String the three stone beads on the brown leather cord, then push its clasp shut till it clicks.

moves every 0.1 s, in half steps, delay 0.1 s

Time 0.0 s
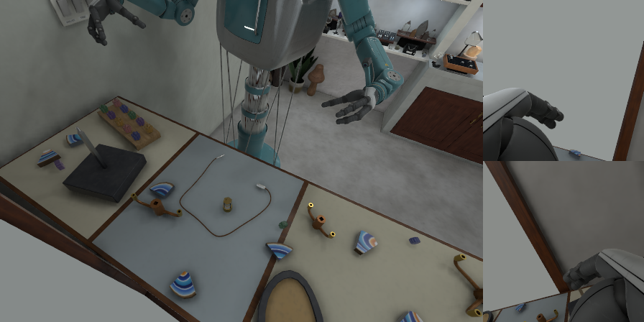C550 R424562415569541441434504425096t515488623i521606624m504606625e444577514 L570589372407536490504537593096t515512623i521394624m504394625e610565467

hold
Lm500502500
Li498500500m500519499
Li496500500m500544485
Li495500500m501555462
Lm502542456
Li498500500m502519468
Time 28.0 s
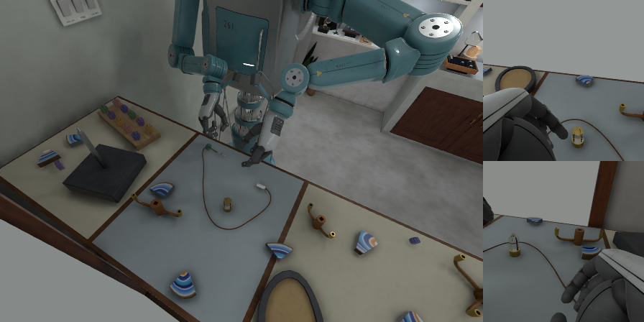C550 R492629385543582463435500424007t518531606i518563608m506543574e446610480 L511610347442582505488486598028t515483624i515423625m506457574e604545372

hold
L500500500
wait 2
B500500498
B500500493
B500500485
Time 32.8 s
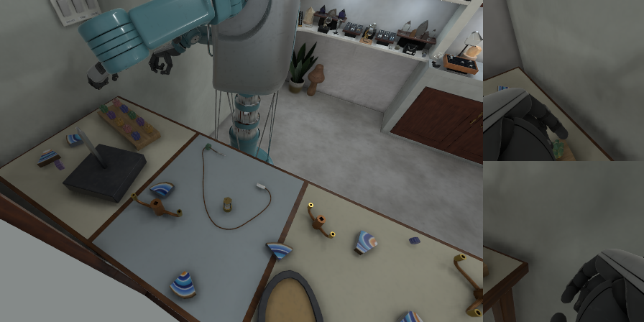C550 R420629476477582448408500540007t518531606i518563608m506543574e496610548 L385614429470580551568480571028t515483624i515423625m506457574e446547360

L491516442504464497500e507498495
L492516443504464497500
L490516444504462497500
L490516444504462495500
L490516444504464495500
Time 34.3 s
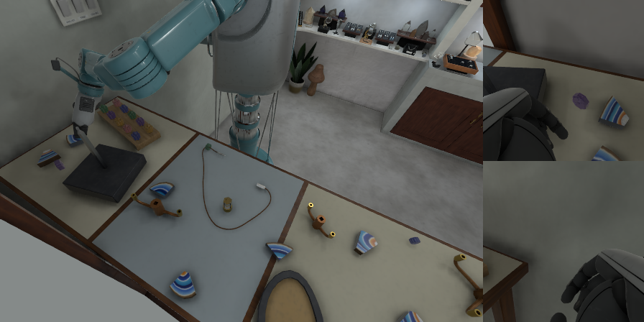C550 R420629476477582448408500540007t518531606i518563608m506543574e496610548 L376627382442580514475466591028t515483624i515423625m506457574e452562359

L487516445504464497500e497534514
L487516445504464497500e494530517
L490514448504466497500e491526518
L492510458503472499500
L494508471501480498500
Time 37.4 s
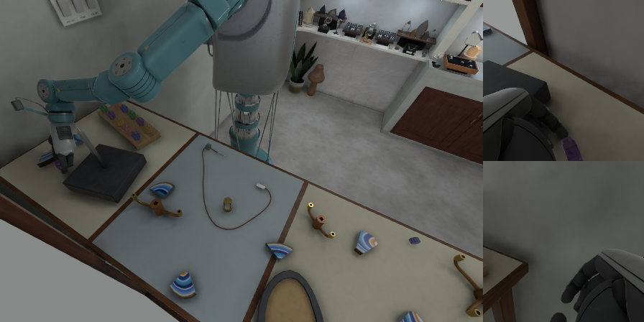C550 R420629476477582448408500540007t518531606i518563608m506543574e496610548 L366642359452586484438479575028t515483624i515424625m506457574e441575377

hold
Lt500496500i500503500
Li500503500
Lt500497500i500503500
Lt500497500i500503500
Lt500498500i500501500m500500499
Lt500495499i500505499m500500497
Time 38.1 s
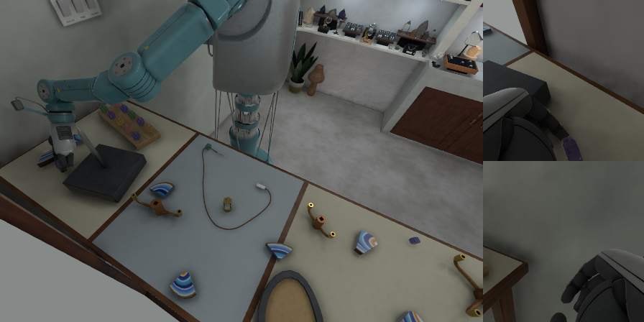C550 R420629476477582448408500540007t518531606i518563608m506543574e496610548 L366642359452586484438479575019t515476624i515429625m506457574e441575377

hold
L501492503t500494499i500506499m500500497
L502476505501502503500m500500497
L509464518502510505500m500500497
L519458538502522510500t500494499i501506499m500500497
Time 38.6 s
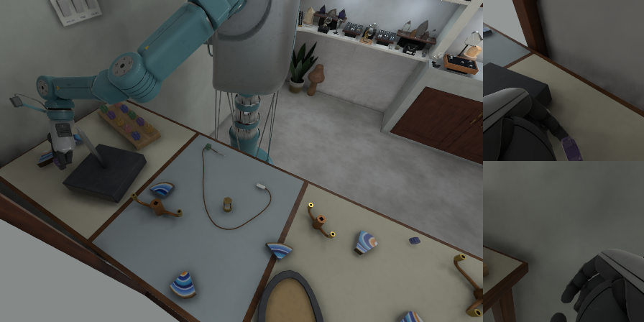C550 R420629476477582448408500540007t518531606i518563608m506543574e496610548 L366637361450586486440478577018t515475624i515430625m507456569e443573373

L524458556502532514500m500500497
L526458561504536515500
L527458564504536515500m500500497
L527458564504534515500
L525462563504534515500
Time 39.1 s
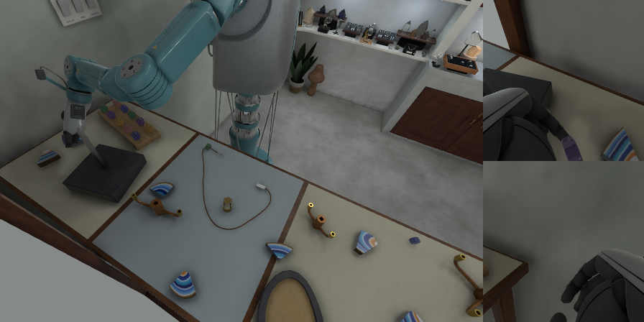C550 R420629476477582447408500540007t518531606i518563608m506543574e496610548 L372627376438579503467470590017t515475624i515430625m507456566e452569362

L525468563504536515500
L525476563504536515500
L525486563504534515500
L523494562504534515500e524498487
L523500562504536515500e525504490
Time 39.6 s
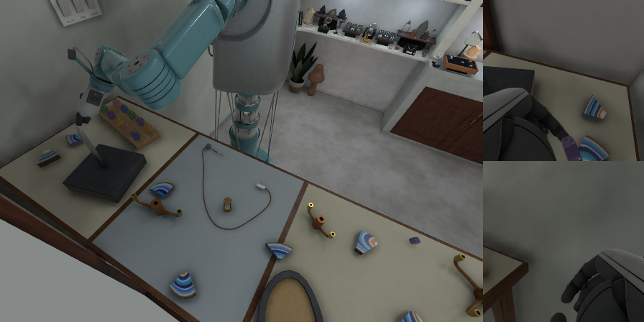C550 R420629476477582448408500540007t518531606i518563608m506543574e496610548 L379620396432568528504465594017t515475624i515430625m507456565e460563355

L524502561504536515500e522504491
L523502562504534515500e517504493
L523502562504534515500e516506494
L522502564504536515500e519514498
L523502562504536515500e524522501
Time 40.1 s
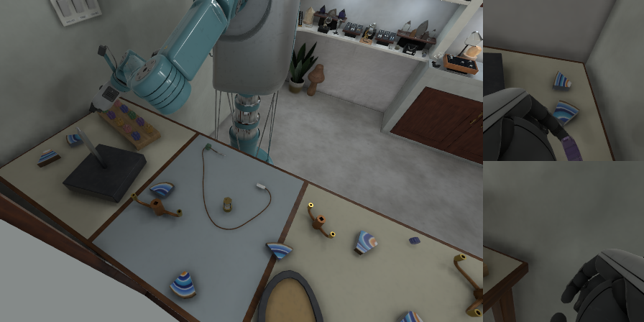C550 R420629476477582448408500540007t518531606i518563608m506543574e496610548 L385620411436559549535465587017t515475624i515430625m507456565e464565354

L521502562503534517500e528530502
L520502563503534517500e529534505
L520502563504536515500e530536508
L520502563504536515500e531538510
L521502562504534515500e531540513
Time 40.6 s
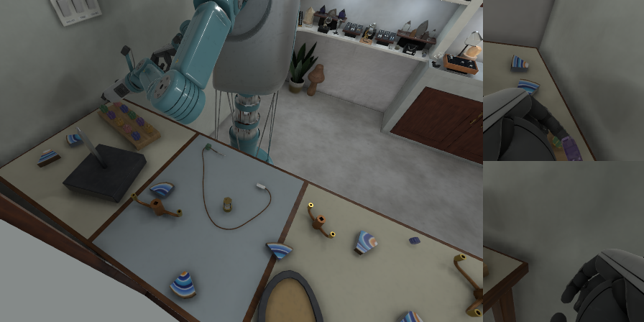C550 R420629476477582448408500540007t518531606i518563608m506543574e496610548 L391620429448549570566471569017t515475624i515430625m507456565e471573355

L518500562504534515500e530542517
L518498562504534515500e528540520
L519494565503534517500e517534520
L519490565503536517500e502522514
L519490565504536515500e488512512
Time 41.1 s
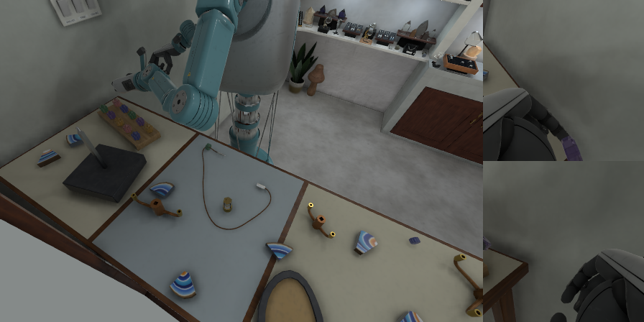C550 R420629476477582448408500540007t518531606i518563608m506543574e496610548 L398619448468539586589482541017t515475624i515430625m507456565e478584360

L518488564504534515500
L519488565504534515500
L519488565504534515500
L515490556503530512500
L511492541502524510500
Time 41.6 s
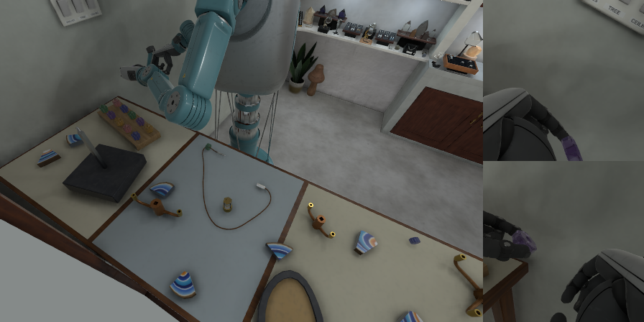C550 R420629476477582448408500540007t518531606i518563608m506543574e496610548 L403616464489534593599493514017t515475624i515430625m507456565e473586363

L507494526501516507500
hold
L501500503
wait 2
B500500502
B500500506
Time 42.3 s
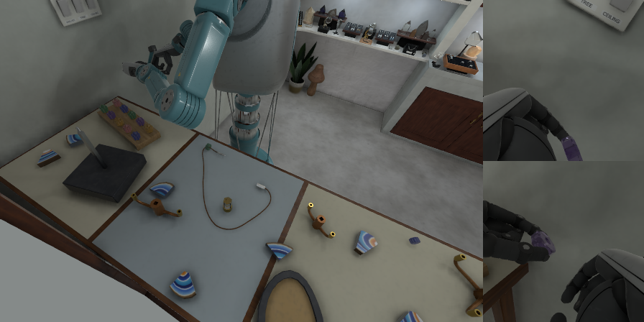C550 R420629476477582448408500540007t518531606i518563608m506543574e496610548 L405615469496533594600497505017t515475624i515430625m507456565e470587365

B500500512
B499500520
B499501527
B499501533
B499501538
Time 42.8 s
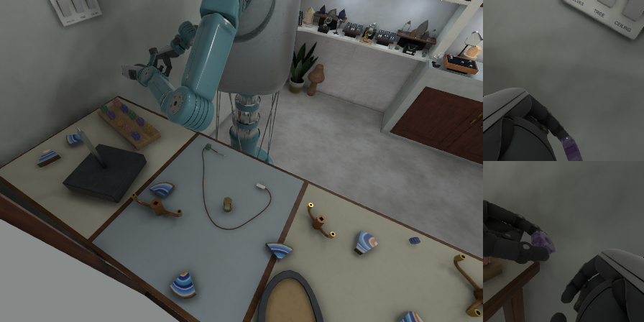C550 R420629470480582446406500534007t518531606i518563608m506543574e492610546 L406615462491533594599497511017t515475624i515430625m507456565e476587362

B499501544
B498501550
B498501555
B498501560
B498501564
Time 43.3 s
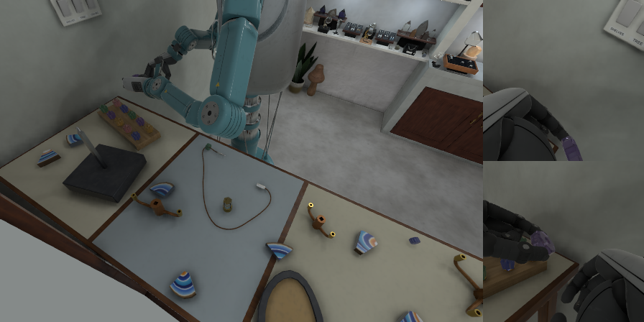C550 R423629451490582444401500517007t518531606i518563608m506543574e481610539 L411615441474533591596497528017t515475624i515430625m507456565e498587356

B498501568
B498501572
B498501575
B498501577
B497501579
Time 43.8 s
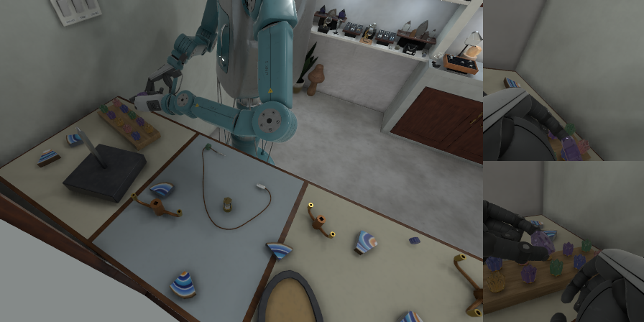C550 R434629426506582443401500490007t518531606i518563608m506543574e466610526 L425615412451533580585497553017t515475624i515430625m507456565e532587354

B497501581
B498501582
B498502582
B497502582
B497501581
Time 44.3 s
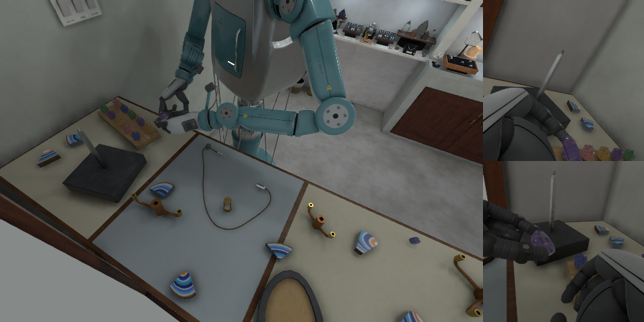C550 R457629399525582449410500456007t518531606i518563608m506543574e452610501 L453615383426533559561497579017t515475624i515430625m507456565e577587366

B498501580
B498501578
B498501576
B498501573
B498501569
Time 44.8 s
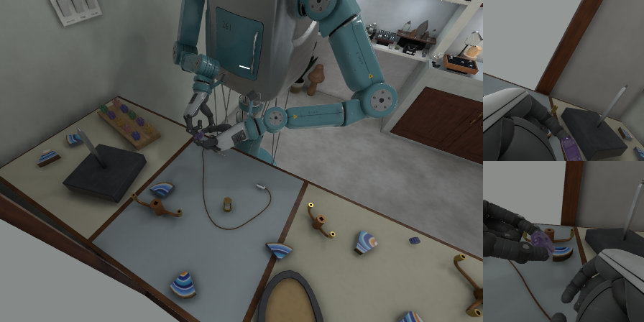C550 R481629384538582458425500433007t518531606i518563608m506543574e449610484 L482615367413533536537497593017t515475624i515430625m507456565e603587383

B498501565
B498501562
B498501557
B498501551
B499501546
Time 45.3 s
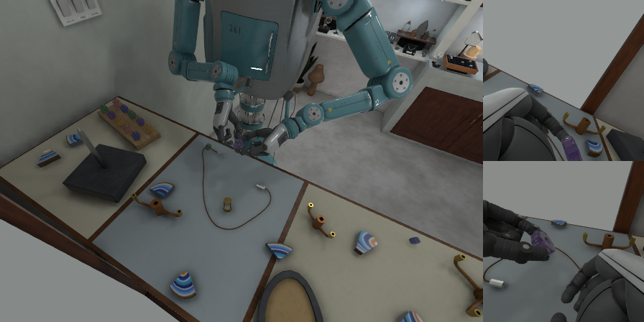C550 R508629376548582469446500416007t518531606i518563608m506543574e450610462 L513615361406533512511497599017t515475624i515430625m507456565e627587410

B499501541
B499501535
B499501528
B499500521
B499500515
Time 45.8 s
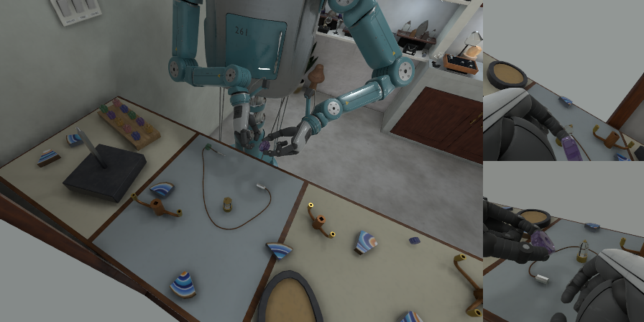C550 R523629375552582476458500409007t518531606i518563608m506543574e453610453 L529615361406533499497497600017t515475624i515430625m507456565e635587424

B500500509
hold
hold
hold
hold
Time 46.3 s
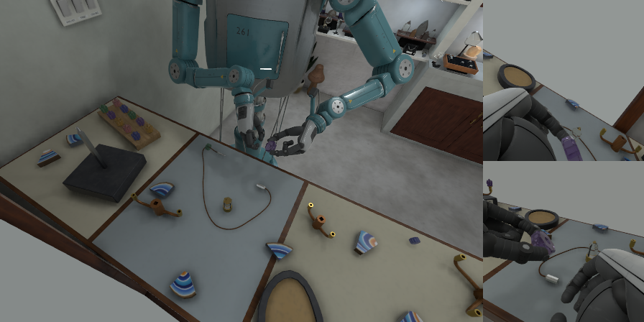C550 R525629375552582477460500408007t518531606i518563608m506543574e453610452 L532615361406533496495497600017t515475624i515430625m507456565e636587425

hold
R485504504 L489508504501506503500
R466510510501502503500 L477516506500514504500
R443518517503504504500 L463526511499522506500
R425522521502504505500 L453532515500528509500
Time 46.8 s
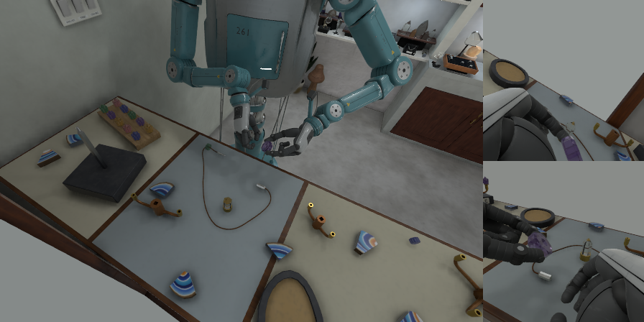C550 R518631377551583477459500409007t518531606i518563608m506543574e448610456 L527618362405530505504497600017t515475624i515430625m507456565e633588423

R412526526502504505500e427488540 L447536517502530510500
R407528526502504505500e423482543 L447538517502532510500
R410526525504504506500e431480542 L447538517500532509500
R420524523504504506500e441480538 L447538517500532509500
R440518518e456482530 L447536517500530509500
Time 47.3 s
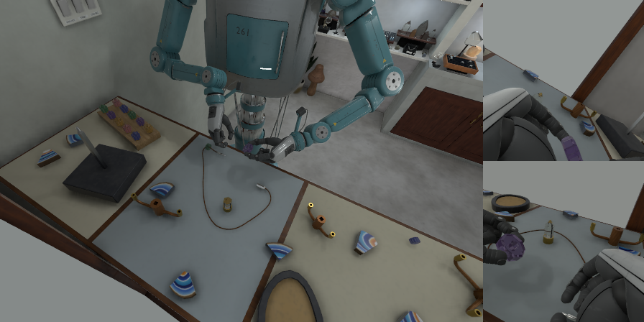C550 R497637384546586477456500410007t518531606i518563608m506543574e433607465 L515626368407522530530498595017t515475624i515430625m507456565e624591414

R461514512501502503500e472486520 L450534516500528509500
R482506505e488494507 L459526511501522507500
Re497498501 L472518507500516504500
R500500500 L487510505
L496504503500502500500
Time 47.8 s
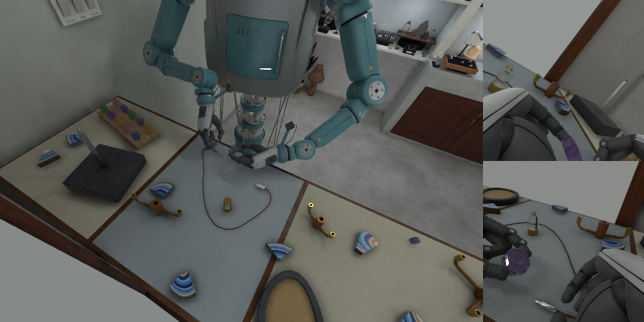C550 R490640386545587477455500411007t518531606i518563608m506543574e426604470 L505633371414516549549500587017t515475624i515430625m507456565e610595406

hold
hold
hold
R503510488
R505522476
R506532470
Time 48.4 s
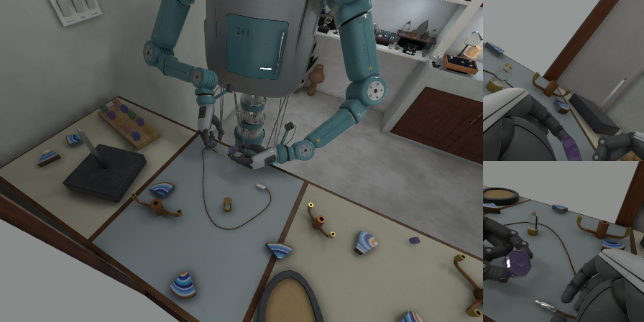C550 R490640385545587477455500411007t518531606i518563608m506543574e427604469 L504633372414516549549500587017t515475624i515430625m507456565e609595406

R505534471500502500500
R504530482
R501522494
R500512500
hold
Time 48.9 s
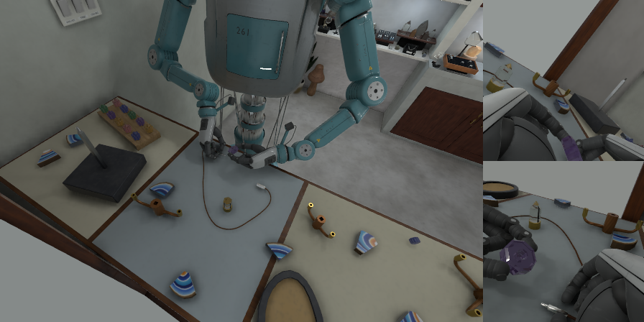C550 R491648379544587477454500411007t518531606i518563608m506543574e431606467 L504633372414516549549500587017t515475624i515430625m507456565e609595406

hold
Rt500505500i500495500
hold
Ri501495500
Ri501495500
Ri501495500
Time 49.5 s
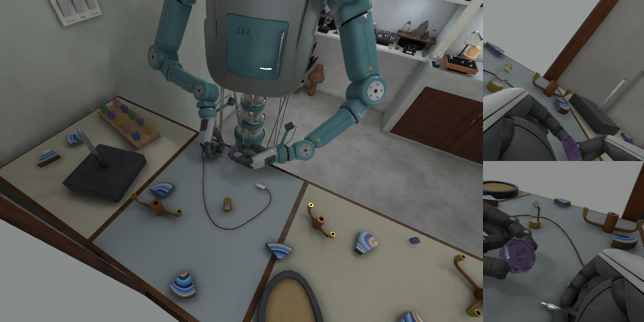C550 R491648379545586477454500411000t518536606i519558608m507543574e431606467 L504633372414516549549500587017t515475624i515430625m507456565e609595406

Rt499501500i500495500
Rt499502500i500495500
Rt499503500
Rt500499499i500499499
R499504502t500501498i500497497m500500498
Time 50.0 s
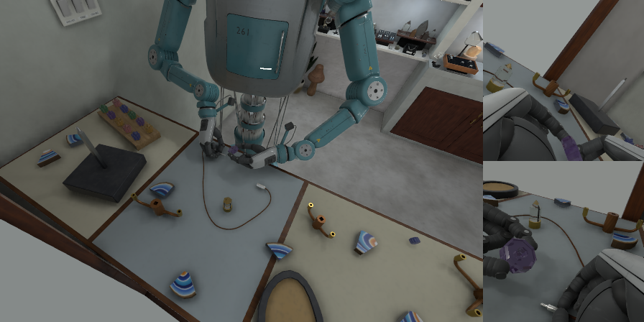C550 R491648379545586477454500411000t518537607i519553609m507543574e431606467 L504633372414516549549500587017t515475624i515430625m507456565e609595406

Rt501502498i501497497m500500497
Rt500503499m500500497
R500496500m500500497
R500484500i500497499m500500497
R501476498496498507500m500500497
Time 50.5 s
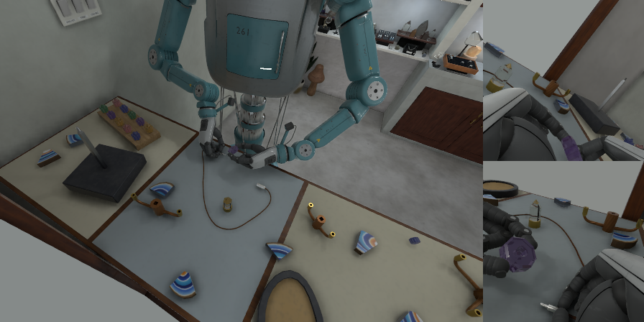C550 R491648379544587477454500411000t518536606i519553607m507544571e431606467 L504633372414516549549500587017t515475624i515430625m507456565e609595406

R503476499493494519500t500502499i500498499m500500497e498498486
R505480498491492527500
R505482498490490531500
R505484498489490532500
R505484498488490534500
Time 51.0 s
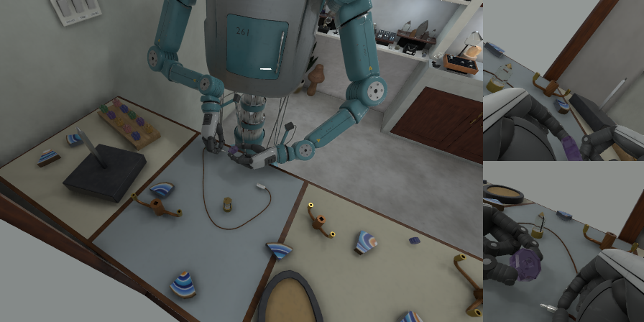C550 R491643379530592474460487409000t518536606i519553608m507544567e432606463 L504633372414516549549500587017t515475624i515430625m507456565e610595406

R505484498488490534500
R505486498488490534500
R507488499489490532500
R505486498489490532500
R505486498488490534500e504498482
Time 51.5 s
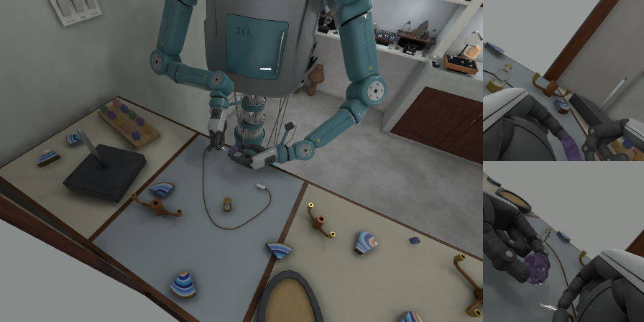C550 R492639378502593464478465409000t518536606i519553608m507544567e436607459 L504633372414516549549500587017t515475624i515430625m507456565e610595406

R505486498488490534500
R504488500489490532500
R504488500489490532500
R504488500488490534500
R505488498488490534500
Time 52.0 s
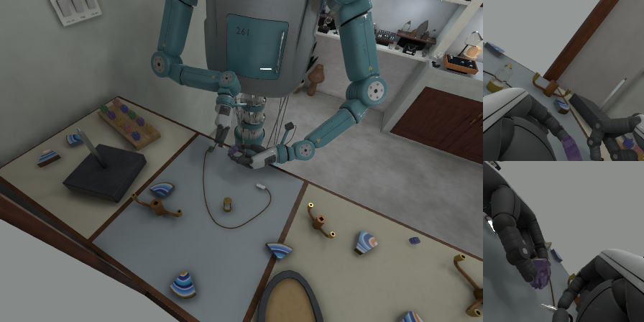C550 R492635377480587454497453412000t518536606i519553608m507544567e437607456 L504633372414516549549500587017t515475624i515430625m507456565e610595406

R504488497489490532500 L495506502
R503490499487490531500m500500501 L486516506
R503492499489490528500 L480524510
R503492499492492521500e497494488 L480524510499502502500
R503496499496496513500 L485518508
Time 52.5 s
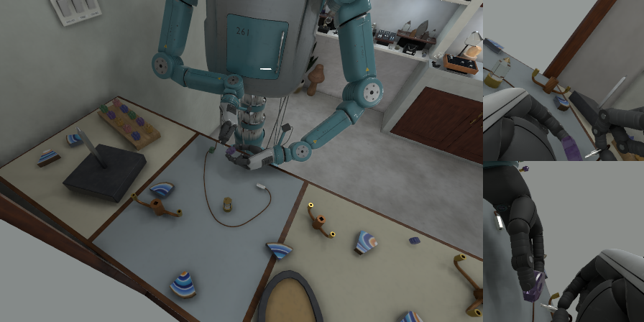C550 R492631377460571442521446419000t518536606i519553608m507544568e438606453 L501637373414516549549500587017t515475624i515430625m507456565e605598407

R500500500 L494510504500500500500
L499502502
hold
hold
R504508497
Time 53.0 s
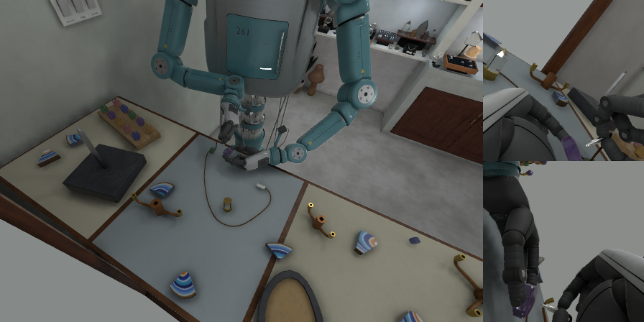C550 R492631376458568441524446420000t518536606i519553608m507544568e438606453 L500638374414516549550501587017t515475624i515430625m507456565e604599407

R507516495497502501500
R510518494
R512516495
R510514494
R509512495
